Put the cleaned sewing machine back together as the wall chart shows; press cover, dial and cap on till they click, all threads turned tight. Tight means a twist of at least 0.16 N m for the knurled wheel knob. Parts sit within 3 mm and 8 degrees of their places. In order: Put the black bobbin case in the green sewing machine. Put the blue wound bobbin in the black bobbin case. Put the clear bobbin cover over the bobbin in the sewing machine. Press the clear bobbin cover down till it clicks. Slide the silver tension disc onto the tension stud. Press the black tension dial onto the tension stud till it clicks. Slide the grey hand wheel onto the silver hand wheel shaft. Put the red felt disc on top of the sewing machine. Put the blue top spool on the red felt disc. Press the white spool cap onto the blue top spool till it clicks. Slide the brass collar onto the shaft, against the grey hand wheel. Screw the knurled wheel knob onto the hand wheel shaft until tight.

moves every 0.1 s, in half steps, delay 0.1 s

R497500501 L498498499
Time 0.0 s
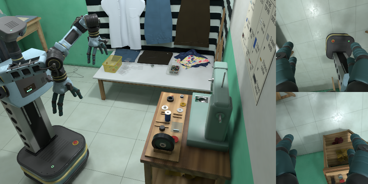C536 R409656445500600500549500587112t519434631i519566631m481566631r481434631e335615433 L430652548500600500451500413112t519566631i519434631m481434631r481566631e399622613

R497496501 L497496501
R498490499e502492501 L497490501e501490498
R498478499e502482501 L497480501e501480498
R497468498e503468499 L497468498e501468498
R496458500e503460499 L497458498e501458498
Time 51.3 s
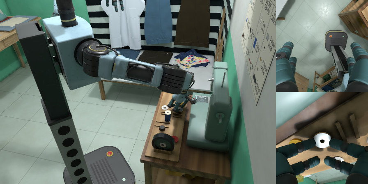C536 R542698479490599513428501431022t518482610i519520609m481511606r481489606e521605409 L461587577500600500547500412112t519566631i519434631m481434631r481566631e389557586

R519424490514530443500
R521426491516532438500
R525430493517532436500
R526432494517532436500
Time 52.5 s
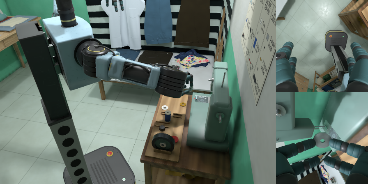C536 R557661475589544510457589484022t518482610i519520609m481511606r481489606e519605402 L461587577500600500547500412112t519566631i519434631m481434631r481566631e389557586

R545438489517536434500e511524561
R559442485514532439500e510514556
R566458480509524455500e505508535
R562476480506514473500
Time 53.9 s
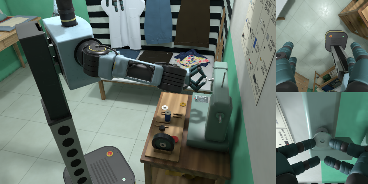C536 R573648471599501490499600500022t518482610i519520609m481511606r481489606e521608411 L461587577500600500547500412112t519566631i519434631m481434631r481566631e389557586

R512500495
R512500495
R512498495
R510498494
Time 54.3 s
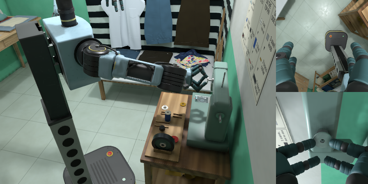C536 R575648471599500488500600499022t518482610i519520609m481511606r481489606e521608412 L461587577500600500547500412112t519566631i519434631m481434631r481566631e389557586

R510498494
R512500495
R512498495
R512498495
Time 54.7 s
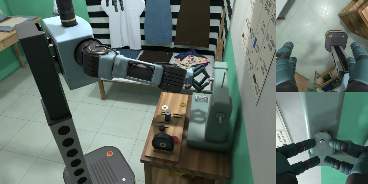C536 R577648470599500488500600499022t518482610i519520609m481511606r481489606e521608411 L461587577500600500547500412112t519566631i519434631m481434631r481566631e389557586

R510498494
R509498496
hold
hold
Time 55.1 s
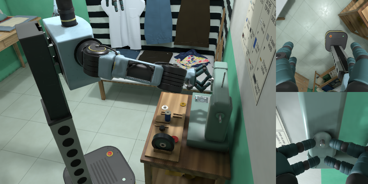C536 R579648469599500488500600500022t518482609i519520609m481511606r481489606e521607411 L461587577500600500547500412112t519566631i519434631m481434631r481566631e389557586

hold
R501500498t500503498i500495498
R499500497t500501499i500498499
Rt500499500i500501500m500501500r500499500
Rt500497500i500504500m500503500r500497500
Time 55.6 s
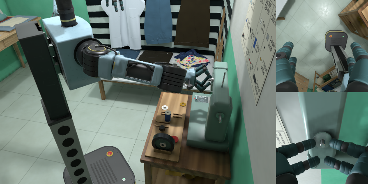C536 R579648469599500488500600500022t518482609i519520609m481512606r481488606e521607411 L461587577500600500547500412112t519566631i519434631m481434631r481566631e389557586

R498498499t500494500i500505501m500506500r500494500
R494498499t500492501i500507503m500511502r500489502
R476498505502500501500t500495501i500503501m500510503r500490503
R456498509503500506500t500498500m500508502r500492502
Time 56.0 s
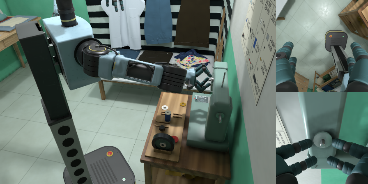C536 R579648469599500488500600500034t518475610i519526611m481519607r481481607e521607411 L461587577500600500547500412112t519566631i519434631m481434631r481566631e389557586

R425500515508500527500i500499499m500505502
R404506512514500549500r500498501
R396524494518500565500r500499501e494486462
R398544473522500572500
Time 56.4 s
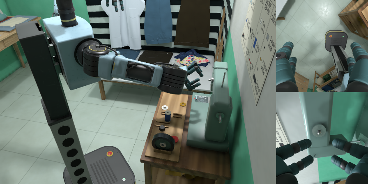C536 R564650472596524489476597507035t518475610i519525610m481525610r481475609e520607408 L461587577500600500547500412112t519566631i519434631m481434631r481566631e389557586

R405558453522500575500
R408566444521500576500
R410568440522500579500
R410570440522500579500
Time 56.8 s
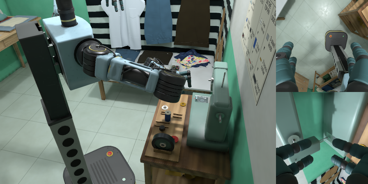C536 R547661463576565495437575518034t518475609i519525610m481525610r481475610e515605393 L461587577500600500547500412112t519566631i519434631m481434631r481566631e389557586

R410570440522500579500
R409570442522500579500
R410570440522500579500
R413568442523502577500
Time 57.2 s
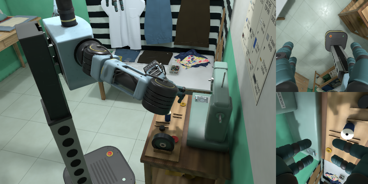C536 R531674454539592506410536525034t518475609i519525610m481525610r481475610e505601377 L461587577500600500547500412112t519566631i519434631m481434631r481566631e389557586

R425558451520502566500
R441546462516502553500
R464528478512500532500
R484512488
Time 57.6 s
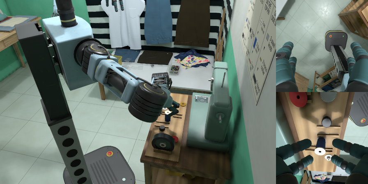C536 R519683447507599515404502528034t518475609i519525610m481525610r481475610e497599370 L461587577500600500547500412112t519566631i519434631m481434631r481566631e389557586

hold
hold
hold
R498520499
R497542498
